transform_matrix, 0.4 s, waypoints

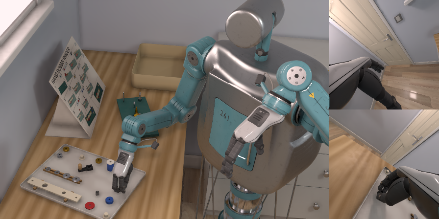R 405 -233 36, 1 0 -100, 92 40 1, 8, tips 15 34 124, 24 56 126, 6 57 125. L 426 267 503, 0 0 -100, -100 0 0, 96, tips 15 12 123, 21 -106 124, 4 -106 125. Base. Camera 1133 766 1188, -56 -62 -55, -76 65 5
right matrix: -0.403 0.915 0.008 0.405 0.915 0.403 0.003 -0.233 0.000 0.008 -1.000 0.036; gripper: 0.008; thumb: 0.015 0.034 0.124; index: 0.024 0.056 0.126; middle: 0.006 0.057 0.125
left matrix: 0.000 -1.000 -0.001 0.426 -1.000 0.000 -0.001 0.267 0.001 0.001 -1.000 0.503; gripper: 0.096; thumb: 0.015 0.012 0.123; index: 0.021 -0.106 0.124; middle: 0.004 -0.106 0.125
base: 0.000 0.000 0.000

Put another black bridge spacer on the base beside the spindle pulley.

right matrix: -0.404 0.915 0.007 0.352 0.915 0.404 0.003 -0.294 0.000 0.007 -1.000 0.073; gripper: 0.000; thumb: 0.016 0.045 0.121; index: 0.023 0.051 0.124; middle: 0.006 0.053 0.123
left matrix: 0.000 -1.000 -0.001 0.426 -1.000 0.000 -0.001 0.267 0.001 0.001 -1.000 0.504
